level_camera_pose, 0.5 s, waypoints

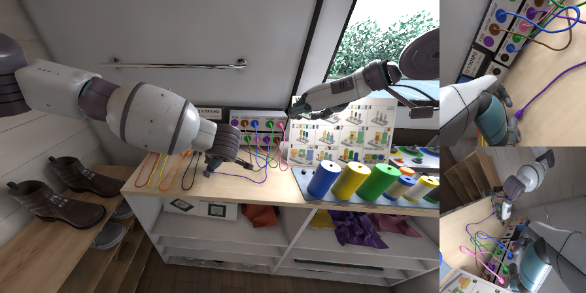R 278 200 445, 6 77 64, -100 1 8, 14, tips 24 34 133, 26 82 135, 8 55 93. L -52 426 441, -42 90 5, -10 1 -99, 13, tips 25 -34 133, 26 -82 135, 9 -54 93. Base. Head 0 35. Camera 453, 0 58 81, 100 0 0
R570550361506577564400501508014t500500500i500500500m500500500 L487606360458590505490501401013t500500500i500500500m500500500 B500500500 E500500

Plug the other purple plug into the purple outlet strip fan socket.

R569550361506577564400501508014t501499500i500500499 L487615360483599502490501401013i499500501
